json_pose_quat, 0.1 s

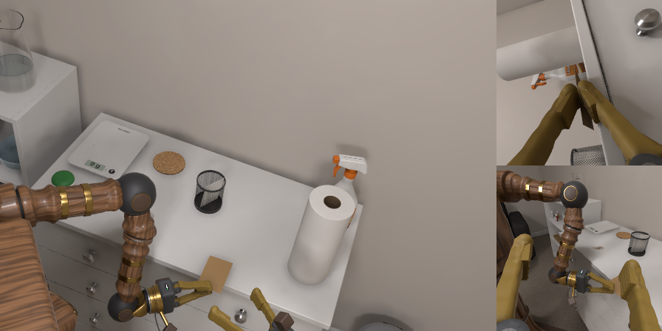R 464 -85 271, -26 96 -7, 93 23 -30, 100. L 511 119 11, 100 -10 0, 0 0 -100, 0. Camera 107 -564 1212, 40 60 -69, 89 -43 15
{"right": {"position": [0.464, -0.085, 0.271], "rotation": [0.598, -0.527, -0.506, -0.329], "gripper": 0.100}, "left": {"position": [0.511, 0.119, 0.011], "rotation": [0.474, -0.477, 0.524, -0.523], "gripper": 0.000}}

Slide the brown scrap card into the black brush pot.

{"right": {"rotation": [0.598, -0.527, -0.506, -0.330]}, "left": {"position": [0.522, 0.129, 0.042], "rotation": [0.475, -0.477, 0.523, -0.523]}}
